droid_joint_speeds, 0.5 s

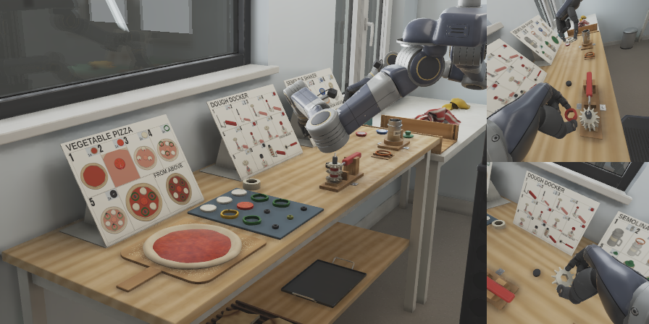R joints 77 65 -87 101 75 -57 18, 493 -255 197, -5 34 -94, 99 14 0, 21, tips 16 21 124, 15 68 126, 6 44 64, -10 41 58, -22 41 52. L joints 45 57 -82 89 88 -68 -19, 444 59 153, -30 -16 -94, -49 87 0, 13, tips 15 -27 125, 15 -66 125, 7 -44 67, -10 -42 60, -22 -40 54. Torso joints 707. Base. Camera -492 1786 713, 56 -77 -31, -81 -59 0

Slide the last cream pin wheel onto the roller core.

[0.00, 0.00, 0.00, 0.00, 0.00, 0.00, 0.00, 0.94, 0.000, 0.000, 0.000, 0.000, 0.000, 0.000, 0.000, 0.000, 0.000, 0.000, 0.000, 0.000, 0.000, 0.000, 0.000, -0.11, 0.00, 0.02, -0.05, 0.01, 0.00, -0.04, 1.00, 0.000, 0.000, 0.000, 0.000, 0.000, 0.000, 0.000, 0.000, 0.000, 0.000, 0.000, 0.000, 0.000, 0.000, 0.000, 0.000, 0.000, 0.000, 0.000]
